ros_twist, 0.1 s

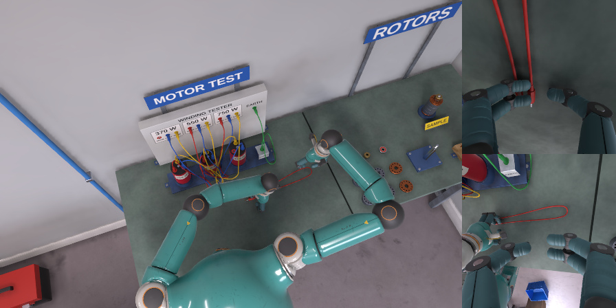R 393 -439 192, 9 20 -98, 0 -98 -20, 22, tips 0 -20 130, 12 19 131, -12 19 130. L 379 -216 6, 8 20 -98, -100 0 -8, 22, tips 0 20 129, 12 -20 131, -12 -18 128. Base. Camera -91 -37 1548, 42 -9 -90, -31 -95 -5

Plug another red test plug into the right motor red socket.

right_twist: {linear: {x: 0.000, y: 0.000, z: 0.000}, angular: {x: 0.00, y: 0.00, z: 0.00}}
right_gripper: {position: 0.022}
right_thumb: {thumb_x: 0.000, thumb_y: 0.000, thumb_z: 0.000}
right_index: {index_x: 0.000, index_y: 0.000, index_z: 0.000}
right_middle: {middle_x: 0.000, middle_y: 0.000, middle_z: 0.000}
left_twist: {linear: {x: -0.034, y: -0.004, z: -0.006}, angular: {x: 0.00, y: 0.00, z: 0.00}}
left_gripper: {position: 0.022}
left_thumb: {thumb_x: 0.000, thumb_y: 0.000, thumb_z: 0.000}
left_index: {index_x: 0.000, index_y: 0.000, index_z: 0.000}
left_middle: {middle_x: 0.000, middle_y: 0.000, middle_z: 0.000}
cmd_vel: {linear: {x: 0.000, y: 0.000}, angular: {z: 0.00}}
